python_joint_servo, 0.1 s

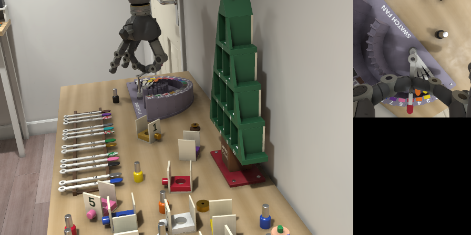R joints -13 72 -16 42 -6 79 -125, 808 89 84, -1 0 -100, -23 97 0, 1, tips 0 -14 158, 30 108 170, 0 11 160, -30 108 170. Torso joints 816. Camera -6 -944 513, 61 68 -41, 72 -69 -6
arm.servo_j([-0.221, 1.265, -0.279, 0.742, -0.105, 1.380, -2.173])
arm.gripper.move(0.001)
arm.move_thumb(0.000, -0.014, 0.158)
arm.move_index(0.030, 0.108, 0.170)
arm.move_middle(0.000, 0.011, 0.160)
arm.move_ring(-0.030, 0.108, 0.170)
torso.move(0.816)

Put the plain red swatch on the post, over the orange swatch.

arm.servo_j([-0.222, 1.262, -0.275, 0.761, -0.096, 1.348, -2.164])
arm.gripper.move(0.000)
arm.move_thumb(0.000, -0.012, 0.156)
arm.move_middle(0.000, 0.007, 0.158)
